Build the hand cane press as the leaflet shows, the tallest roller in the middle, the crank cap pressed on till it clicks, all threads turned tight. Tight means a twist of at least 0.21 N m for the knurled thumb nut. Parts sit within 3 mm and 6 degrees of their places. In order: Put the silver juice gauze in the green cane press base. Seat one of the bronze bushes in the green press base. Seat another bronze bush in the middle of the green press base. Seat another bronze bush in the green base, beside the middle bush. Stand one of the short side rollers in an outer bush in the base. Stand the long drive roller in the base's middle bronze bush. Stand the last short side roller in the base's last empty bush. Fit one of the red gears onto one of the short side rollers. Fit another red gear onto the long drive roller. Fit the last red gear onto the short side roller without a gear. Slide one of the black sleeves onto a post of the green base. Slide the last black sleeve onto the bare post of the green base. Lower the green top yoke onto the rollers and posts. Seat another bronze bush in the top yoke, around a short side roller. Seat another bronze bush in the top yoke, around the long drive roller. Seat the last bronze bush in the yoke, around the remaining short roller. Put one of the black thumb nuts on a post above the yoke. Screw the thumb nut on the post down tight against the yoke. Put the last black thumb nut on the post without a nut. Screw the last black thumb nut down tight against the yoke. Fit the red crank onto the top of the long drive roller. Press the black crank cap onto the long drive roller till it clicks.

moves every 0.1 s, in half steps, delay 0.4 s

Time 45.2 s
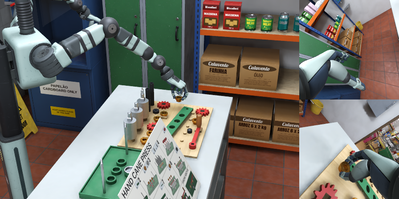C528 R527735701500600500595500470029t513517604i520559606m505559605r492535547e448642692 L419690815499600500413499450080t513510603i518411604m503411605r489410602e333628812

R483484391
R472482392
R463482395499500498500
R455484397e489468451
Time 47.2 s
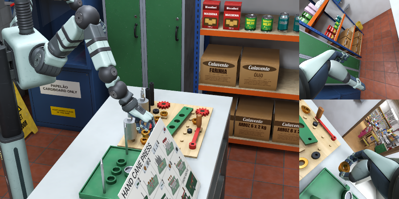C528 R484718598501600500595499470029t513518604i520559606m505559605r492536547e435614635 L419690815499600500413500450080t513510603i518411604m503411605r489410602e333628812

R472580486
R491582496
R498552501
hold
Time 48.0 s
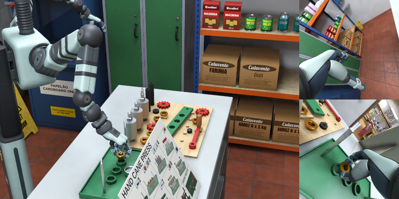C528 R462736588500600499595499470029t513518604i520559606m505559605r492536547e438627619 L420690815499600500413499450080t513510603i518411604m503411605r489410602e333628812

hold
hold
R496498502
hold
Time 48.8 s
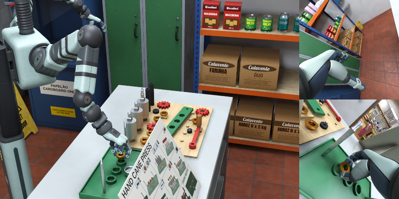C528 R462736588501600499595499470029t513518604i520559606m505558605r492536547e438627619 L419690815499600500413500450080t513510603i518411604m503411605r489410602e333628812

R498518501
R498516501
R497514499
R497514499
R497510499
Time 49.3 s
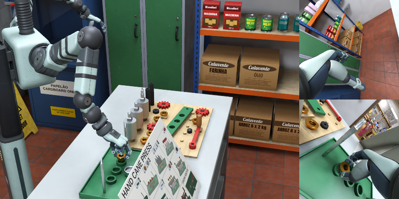C528 R462737588501600499595499470029t513518604i520559606m505559605r492536547e439629618 L419690815499600500413499450080t513510603i518411604m503411605r489410602e333628812

hold
hold
Rt501513497i499493498m500494498
Rt500504499i500497499m500498499
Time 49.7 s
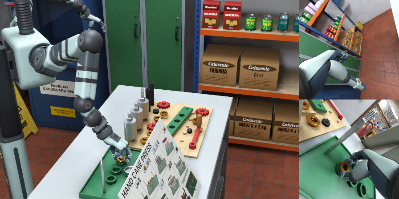C528 R462741588501600499595499470029t513517604i520559606m505558605r492536547e439631616 L419690815499600500413500450080t513510603i518411604m503411605r489410602e333628812

Rt500499500i500501500m500501500
hold
Ri500501500m500501500
Rt500499500i500501500m500501500
Rt500497500i500503500m500503500
Rt500493500i500507500m500507500r500499503
Rt500494500i500507500m500508500r500499504
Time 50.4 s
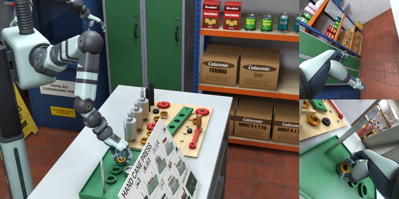C528 R462742588501600499595499470033t513515604i520561606m506560605r492536547e439632615 L419690815499600500413500450080t513510603i518411604m503411605r489410602e333628812

Rt500497500r500500506
R498498501m500502500r500499505
Rt500501500r500499504
R498492501r500499503
R501456502
R509422504500498500500t500499500i499502500m500502500
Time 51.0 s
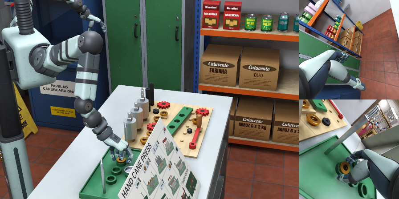C528 R462742588501600499595499470046t513509604i520568606m506568605r492535550e439632615 L419690815499600500413500450080t513510603i518411604m503411605r489410602e333628812

R537422514500494500500t500498500
R569446526500490500500
R592470534501486502500t500499500i500501500
R596486538501486502500
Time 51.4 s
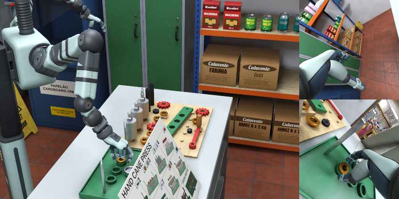C528 R463738588501600499595499470045t513510604i520568606m506568605r492534555e439629618 L419690815499600500413500450080t513510603i518411604m503411605r489410602e333628812

R594494546500486500500
R590494555501486497500
R586492565501484497500
R582492569500484500500
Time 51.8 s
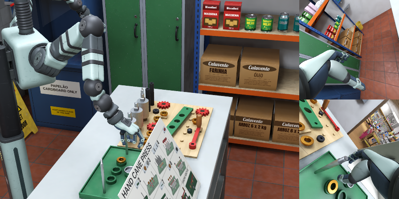C528 R476726593500600500597499477049t513509604i520570606m506570605r492534555e440622629 L419690815499600500413500450080t513510603i518411604m503411605r489410602e333628812

R581492572500486500500
R579494573500486500500
R578494571500486500500
R576492572500486500500
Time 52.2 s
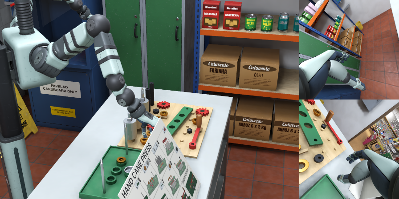C528 R496725604501600500599499487049t513509604i520570606m506570605r492534555e445623637 L419690815499600500413500450080t513510603i518411604m503411605r489410602e333628812

R576492575499486498500
R573492578499486498500
R569492583502484499500
R563494584502484499500
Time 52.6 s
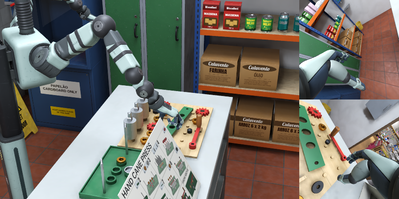C528 R514724620500600500600500498049t513509604i520570606m506570605r492534555e449627645 L419690815499600500413499450080t513510603i518411604m503411605r489410602e333628812

R554494589500486500500
R547496593500486500500
R539512591499486498500
R531532577499490498500
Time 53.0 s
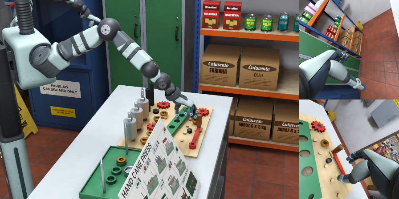C528 R530723637500600500600500509049t513509604i520570606m506570605r492534555e454632651 L419690815499600500413500450080t513510603i518411604m503411605r489410602e333628812

R517558548502494499500
R505572518
R499550498
hold
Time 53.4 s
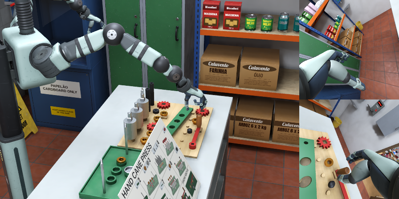C528 R541724656500600500598500520049t513509604i520570606m506570605r492534555e457640658 L419690815499600500413500450080t513510603i518411604m503411605r489410602e333628812

hold
hold
R496498502
hold
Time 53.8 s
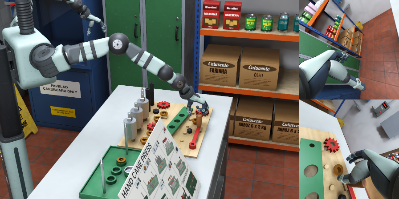C528 R544736662499600501598500522049t513509604i520570606m506570605r492534555e460650660 L419690815499600500413499450080t513510603i518411604m503411605r489410602e333628812

hold
hold
R496498500
hold
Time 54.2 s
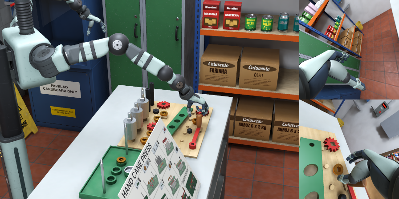C528 R543736662500600501598500522049t513509604i520570606m506570605r492534555e460650660 L419690815499600500413500450080t513510603i518411604m503411605r489410602e333628812

hold
hold
R497516499
R496534502497500499500
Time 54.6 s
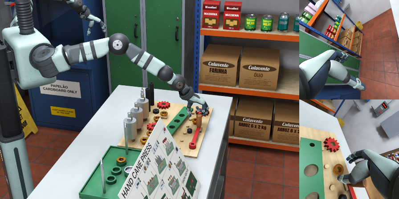C528 R543736663500600501598500522049t513509604i520570606m506570605r492534555e460650660 L419690815499600500413499450080t513510603i518411604m503411605r489410602e333628812

R496538500
R496528502
R497514499
hold
hold
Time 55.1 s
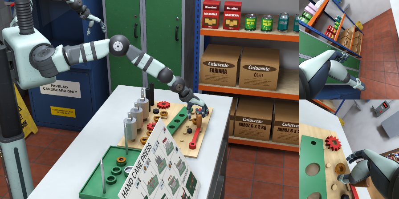C528 R543740663500600500598500522049t513509604i520570606m506570605r492534555e461653661 L419690815499600500413500450080t513510603i518411604m503411605r489410602e333628812

Rt500502500i500499500m500498500
R497498499t500505500i500496500m500495500
Rt500505500m500495500
Rt500505500i500496500m500495500
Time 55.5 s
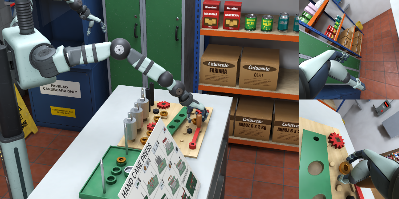C528 R543744663500600500598500522049t513509604i520570606m506570605r492534555e461656661 L419690815499600500413500450080t513510603i518411604m503411605r489410602e333628812

Rt500504500i500495500m500494500
Rt500504500i500495500m500495500
Rt500504500i500494500m500494500
Rt500504500i500494500m500494500
Rt500499500i500494500m500499500
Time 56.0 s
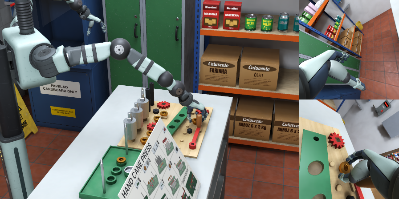C528 R543744663500600500597500522040t513513605i520567606m506565605r492534555e461656661 L419690815499600500413500450080t513510603i518411604m503411605r489410602e333628812

Rt500501499i500498499m500498499
Rt500509498i500497499m499496498
Rt501516497i499495499m499493498r500500498
hold
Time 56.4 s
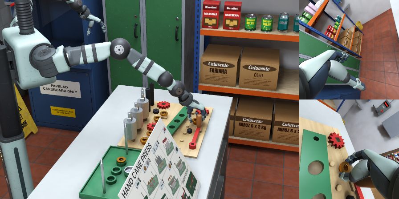C528 R543744663500600500598500522032t513516605i520560606m506560606r492534555e461656661 L419690815499600500413500450080t513510603i518411604m503411605r489410602e333628812

Rt501513498r500500497
Rm500493498
Rr500500498
Rr500500498
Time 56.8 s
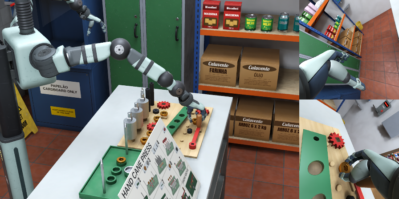C528 R543744663500600500598500522030t513516604i520559605m505559605r492534555e461656661 L419690815499600500413499450080t513510603i518411604m503411605r489410602e333628812

hold
Rr500500498
hold
Rt500512498r500501498
hold
R497496499
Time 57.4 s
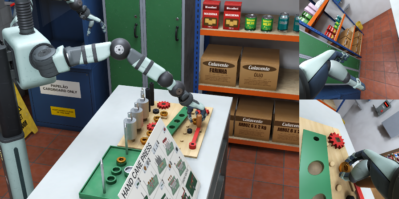C528 R543744663500600500597500522030t513517604i520559606m505559606r492534550e461656661 L419690815499600500413500450080t513510603i518411604m503411605r489410602e333628812

Rr500501499
hold
R497474499
R497432499
R495402496500502500500
R491392489500504500500t500513497i500494498r500501499
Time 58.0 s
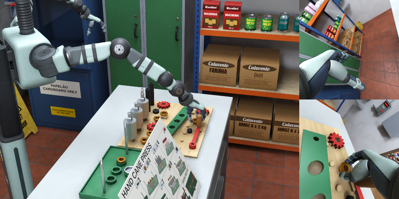C528 R543744663500600500598500522030t513517604i520559606m505559606r492535548e461655661 L419690815499600500413499450080t513510603i518411604m503411605r489410602e333628812

R484408468500512500500t501515497i500493498m500492497
R472434438500526500500t501517496i499492498m500491497
R462468414500538500500t501518496
R456492403500542500500
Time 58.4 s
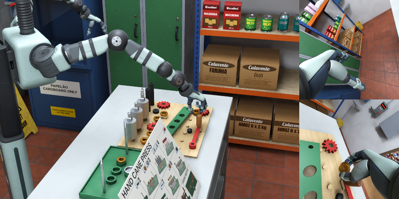C528 R543729662500600500598500521030t513517604i520559606m505559606r492536548e459646661 L419690815499600500413499450080t513510603i518411604m503411605r489410602e333628812

R448508401500544500500e489478492
R442514404500544500500
R435514410498544501500
R429514413498544501500
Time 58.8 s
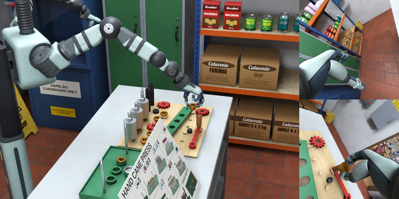C528 R537718648501600500600499500029t512517604i520558605m505559606r492536547e454633659 L419690815499600500413499450080t513510603i518411604m503411605r489410602e333628812

R425514418498544501500
R423514419500544500500
R423512419499544498500
R422514420497544499500
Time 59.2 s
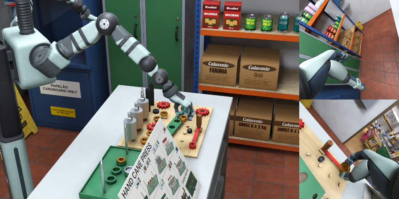C528 R524721628500600500595499468029t512517604i520558605m505559606r492536547e451627657 L419690815499600500413499450080t513510603i518411604m503411605r489410602e333628812

R422514420498544501500
R421514423500544500500
R419514424500544500500
R416514426498544501500
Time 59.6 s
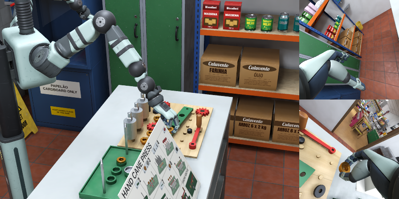C528 R509724611501600499580498440029t512517604i520558605m505559606r492536547e449624653 L419690815499600500413500450080t513510603i518411604m503411605r489410602e333628812

R414512431498544501500
R410512436498544501500
R405512443500544500500e502508483
R400514450500544500500e500508479
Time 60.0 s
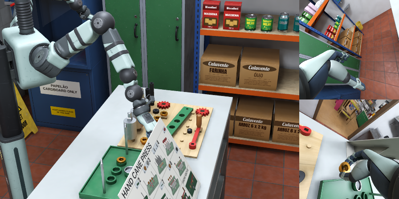C528 R492728594501600498556498417029t512517604i520558605m505559606r492536547e448624648 L419690815499600500413499450080t513510603i518411604m503411605r489410602e333628812

R406518458498540501500
R420526467498534501500
R446524477500524500500
R476512490
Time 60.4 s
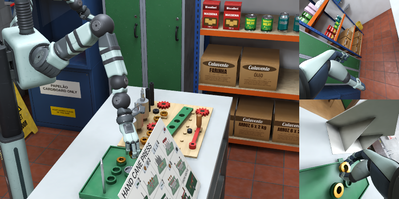C528 R472730581500600498526498404029t512517604i520558605m505559606r492536547e448625642 L419690815499600500413499450080t513510603i518411604m503411605r489410602e333628812

R495502498
R498498501498500501500
hold
R498498501500500500500
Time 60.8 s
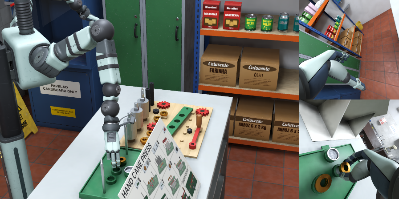C528 R458735575499600498505498400029t512517604i520558605m505559606r492536547e448628637 L419690815499600500413500450080t513510603i518411604m503411605r489410602e333628812

R498502501
R498512501503500501500
R498516501
R498516501
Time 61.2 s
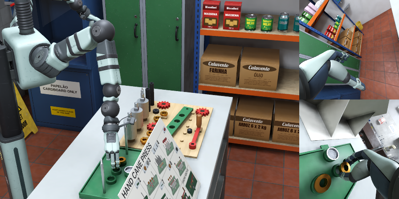C528 R458736575499600497505497400029t512517604i520558605m505559606r492536547e448629636 L419690815499600500413499450080t513510603i518411604m503411605r489410602e333628812

R498514501
R498514501
R497512499
hold
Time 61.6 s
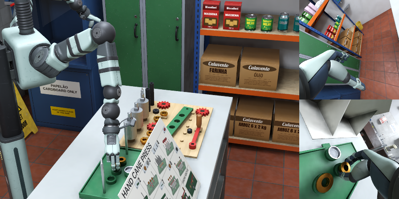C528 R458738575498600498505498400029t512517604i520558605m505559606r492536547e449630635 L419690815499600500413500450080t513510603i518411604m503411605r489410602e333628812

hold
hold
Rt501509499i500496499m500495499
Rt500499500i500499500m500499500
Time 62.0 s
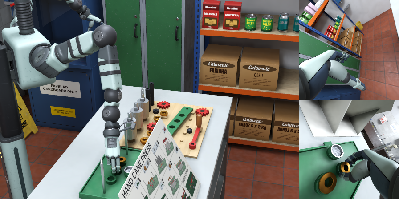C528 R458741575498600498505498400029t512517604i520558605m505559606r492536547e450633634 L419690815499600500413499450080t513510603i518411604m503411605r489410602e333628812

Ri500501500m500501500
hold
Rt500500499i500502500m500501500
Rm500501500
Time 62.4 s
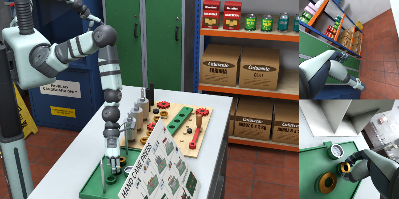C528 R458741575498600498505498400030t512516605i520559605m505559606r492536547e450633634 L419690815499600500413500450080t513510603i518411604m503411605r489410602e333628812

Rt500496500i500505500m500506500
Rt500493500i500508500m500508499r500499504
Rt500494501
Rt500498501i500504500r500499504
Rt500501500m500501500r500499504
Rr500499504
R498478501r500499504
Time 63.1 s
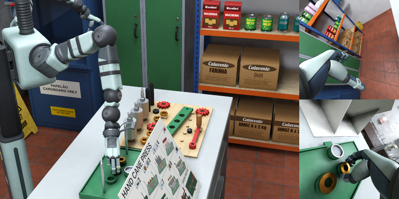C528 R458741575498600498505498400040t512512604i520564606m505565606r492536547e450633634 L419690815499600500413500450080t513510603i518411604m503411605r489410602e333628812

R498440501
R516422509t500498500i500502500m500502500
R546434521
R568460536
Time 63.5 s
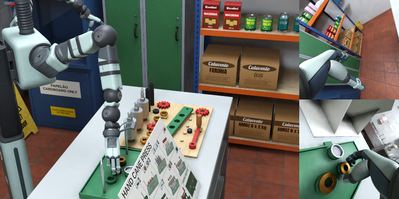C528 R458741575498600498505498400045t512510605i520568606m505568605r492535553e450633634 L419690815499600500413500450080t513510603i518411604m503411605r489410602e333628812

R577486553502500499500
R573500567
R562502580
R550500587
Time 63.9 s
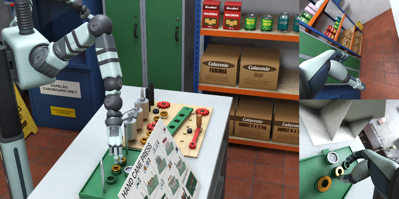C528 R463728577499600498505498400047t512509604i520569606m505569605r492534555e446624641 L419690815499600500413500450080t513510603i518411604m503411605r489410602e333628812

R541500591
R533502596502500499500
R521502600
R506504597502500499500
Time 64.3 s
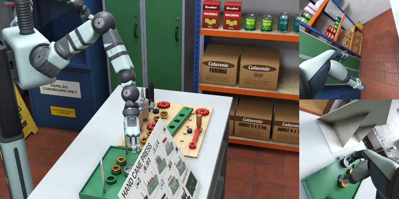C528 R479727591499600499505499400049t512509604i520570606m505570605r492534555e448624651 L420690815499600500413499450080t513510603i518411604m503411605r489410602e333628812

R488512591
R482526567
R487542535
R495542512
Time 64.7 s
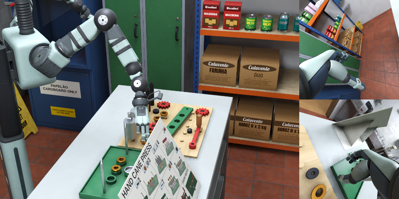C528 R486728611499600499504499400049t512509604i520570606m505570605r492534555e449625663 L419690815499600500413500450080t513510603i518411604m503411605r489410602e333628812

R500524500502500499500
hold
hold
hold
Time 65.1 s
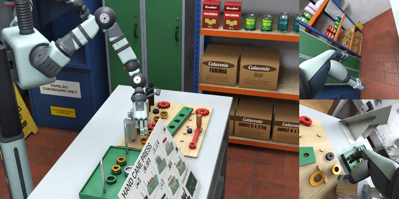C528 R484733626500600500505500400049t512509604i520570606m505570605r492534555e449627671 L419690815499600500413500450080t513510603i518411604m503411605r489410602e333628812

R498514496
R501530493500498500500
R502534492
R500528496
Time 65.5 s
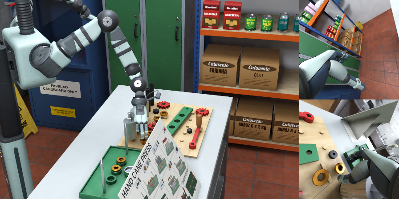C528 R484736626500600500505500400049t512509604i520570606m505570605r492534555e450629671 L419690815499600500413499450080t513510603i518411604m503411605r489410602e333628812

R496516497
R497504499499500498500
hold
Rt500502500i500499500m500498500
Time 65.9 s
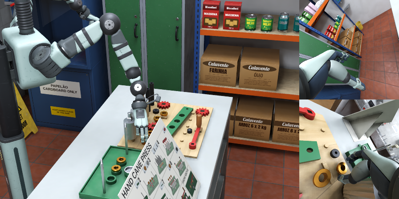C528 R485741625500600500505500400049t512509604i520570606m505570605r492534555e452633670 L419690815499600500413500450080t513510603i518411604m503411605r489410602e333628812

Rt500506500i500495500m500495500
hold
Ri500495500m500495500
Rt500504500i500495500m500495500
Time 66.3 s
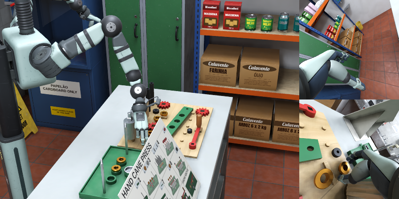C528 R485743625501600500505500400049t512509604i520570606m505570605r492534555e453634670 L419690815499600500413500450080t513510603i518411604m503411605r489410602e333628812

Rt500504500i500494500m500495500
Ri500494500m500495500
Rt500504500i500494500m500495500
Rt500499500i500499500m500495500
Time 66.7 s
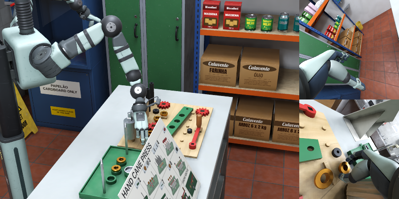C528 R485743625501600500505500400039t512514604i520565606m505565605r492534555e453634670 L419690815499600500413500450080t513510603i518411604m503411605r489410602e333628812

Rt501501500i500498500m500499500
Rt501509499i499495499m500498499r500500499
Rt502516497i499492498m500496498r500500497
Rt502520495i499491497m500493497
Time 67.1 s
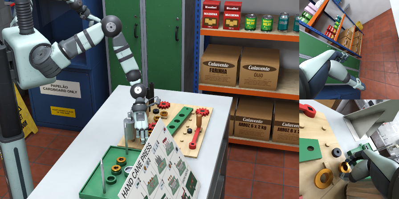C528 R485743625501600500505500400031t512516605i520560606m505559605r492534555e453634670 L419690815499600500413500450080t513510603i518411604m503411605r489410602e333628812

Rt501518495
Rt501518495i499489497m500492497r500500498
Rr500500498
Rt502518496r500500498
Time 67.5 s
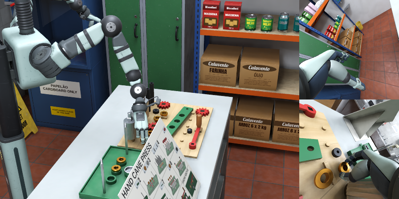C528 R485743625501600500505500400029t512517605i520559606m505558605r492534554e453634670 L419690815499600500413500450080t513510603i518411604m503411605r489410602e333628812

R497494499
R498468496r500500498
R503442489500498500500
R520444462500488500500
